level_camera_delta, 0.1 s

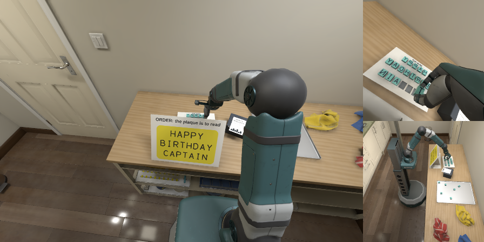R 135 640 542, -14 95 -28, 15 30 94, 10, tips 15 28 124, 15 63 125, 7 45 63. Base. Camera 747, 0 77 64, 100 0 0

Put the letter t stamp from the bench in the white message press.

R462538509499491499490t501509498i501490497m500500500
